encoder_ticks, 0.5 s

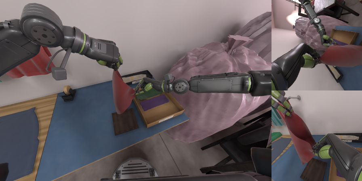R joints 107 50 -124 118 118 1 31, 443 -25 1057, -19 78 -59, 93 33 14, 0, tips 16 40 125, 24 50 126, 5 48 126, -10 43 56, -22 41 51. L joints 103 48 -72 117 95 -62 -28, 451 72 1212, 58 -5 -82, 4 100 -4, 0, tips 15 -44 124, 24 -52 126, 7 -51 125, -10 -43 56, -22 -42 51. Torso joints 453. Base. Head -3 46. Camera 103 -4 1423, 69 -4 -72, -5 -100 0
3269,2618,632,3385,3394,2058,2406,0,16,40,125,24,50,126,5,48,126,-10,43,56,-22,41,51,3218,2595,1233,3376,3131,1348,1726,0,15,-44,124,24,-52,126,7,-51,125,-10,-43,56,-22,-42,51,453,0,0,2048,2015,2572

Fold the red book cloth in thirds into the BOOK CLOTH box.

3393,2664,581,3383,3360,1964,2409,1,16,55,120,23,44,124,5,41,122,-11,43,56,-21,41,51,3249,2548,1204,3417,2965,1335,2043,0,16,-55,119,22,-45,123,6,-45,122,-10,-43,56,-21,-41,52,453,0,0,2048,2014,2572
